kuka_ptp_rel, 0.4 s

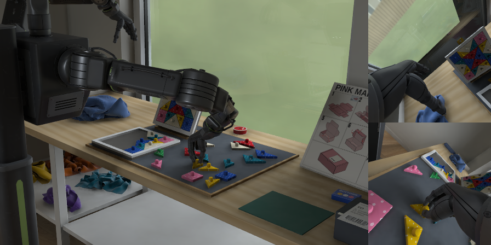R joints 80 71 -107 100 122 -51 -80, 423 -279 32, 0 0 -100, 0 100 0, 8, tips 13 27 105, 21 47 106, 6 48 106, -8 34 55, -18 33 50. L joints 140 50 -120 108 92 -68 56, 529 209 364, 0 0 -100, -100 0 0, 81, tips 13 10 103, 18 -89 104, 3 -90 105, -11 -90 102, -24 -88 86. Torso joints 666. Base. Camera -681 -1322 624, 68 68 -29, 71 -71 0

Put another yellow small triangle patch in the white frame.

R: PTP_REL {A1 1.87, A2 1.13, A3 0.78, A4 1.88, A5 -0.68, A6 -1.73, A7 2.30}
R: GRIP(0.0)
R: SET_thumb({thumb_x 0.9, thumb_y 7.1, thumb_z -2.4})
R: SET_index({index_x -0.7, index_y 1.8, index_z -0.1})
R: SET_middle({middle_x -0.9, middle_y -3.5, middle_z -1.1})
R: SET_ring({ring_x 0.1, ring_y -0.1, ring_z -2.6})
R: SET_little({little_x 0.2, little_y 0.0, little_z -1.5})
L: PTP_REL {A1 0.03, A2 0.04, A3 0.00, A4 0.05, A5 -0.01, A6 -0.01, A7 0.02}
